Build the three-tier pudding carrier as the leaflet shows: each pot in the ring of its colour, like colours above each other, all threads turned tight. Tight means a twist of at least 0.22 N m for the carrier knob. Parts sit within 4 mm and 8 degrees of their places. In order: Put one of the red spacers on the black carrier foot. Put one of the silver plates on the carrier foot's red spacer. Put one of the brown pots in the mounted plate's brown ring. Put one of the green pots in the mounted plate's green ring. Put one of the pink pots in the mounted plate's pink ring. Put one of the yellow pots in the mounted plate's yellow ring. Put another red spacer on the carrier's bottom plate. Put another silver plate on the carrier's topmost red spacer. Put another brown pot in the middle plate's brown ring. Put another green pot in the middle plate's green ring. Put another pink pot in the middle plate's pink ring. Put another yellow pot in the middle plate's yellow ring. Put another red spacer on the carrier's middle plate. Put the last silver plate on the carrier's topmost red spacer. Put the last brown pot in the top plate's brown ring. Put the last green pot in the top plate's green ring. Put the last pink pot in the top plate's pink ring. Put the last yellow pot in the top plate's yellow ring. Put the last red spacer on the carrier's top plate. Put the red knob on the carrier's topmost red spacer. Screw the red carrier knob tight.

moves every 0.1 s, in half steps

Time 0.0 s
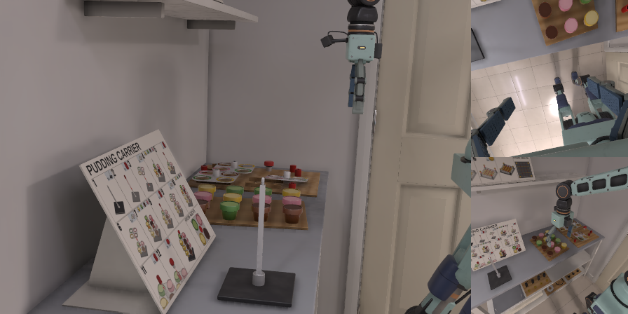C512 R575542589500600500512500599138e658450612

hold
B504498500
B514493500
B528486500
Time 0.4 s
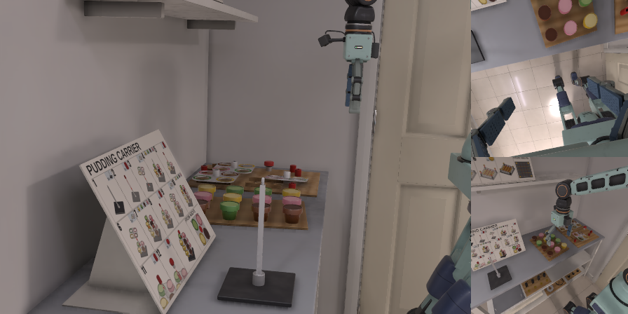C512 R572542591500600500512500599138e655450614

B540480500
B548476500
B550475500
B548476500
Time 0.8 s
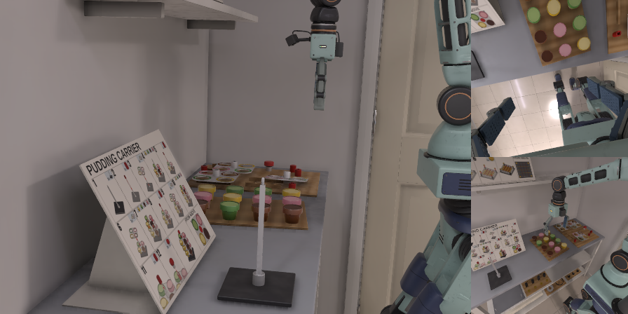C512 R552542604500600500512500599138e637450626

B541479500
B532484500
B519490500
hold
